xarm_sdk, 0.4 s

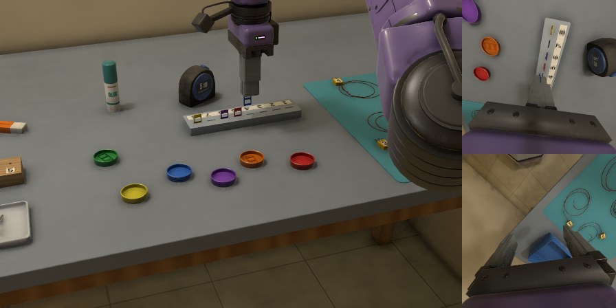R 587 16 139, 0 0 -100, 0 100 0, 94. L 525 539 72, -2 -2 -100, 83 56 -3, 1. Camera -418 293 537, 82 24 -52, 28 -96 0
right.set_servo_cartesian([586.9, 15.8, 139.5, 180.0, 0.0, -180.0])
right.set_gripper_position(850)
left.set_servo_cartesian([525.0, 539.3, 72.4, -178.4, 0.0, 124.3])
left.set_gripper_position(8)

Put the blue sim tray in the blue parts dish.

right.set_servo_cartesian([586.5, 16.0, 140.1, 180.0, 0.0, -180.0])
left.set_servo_cartesian([425.6, 572.6, 82.6, -160.8, -0.8, 118.4])
left.set_gripper_position(0)
